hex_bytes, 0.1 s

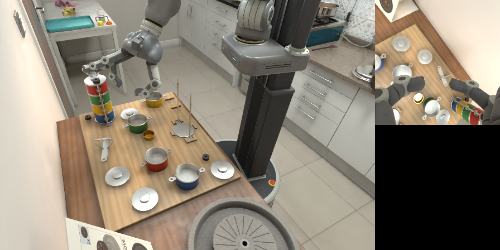R -177 381 618, -41 84 -36, -90 -33 27, 42, tips 0 -34 158, 30 123 158, 0 31 160, -30 123 158. Base. Camera 701, 1 64 77, 100 -1 0

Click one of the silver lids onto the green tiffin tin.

7EA7D28CD800800800B81800800800800800800800800800800800800800800800
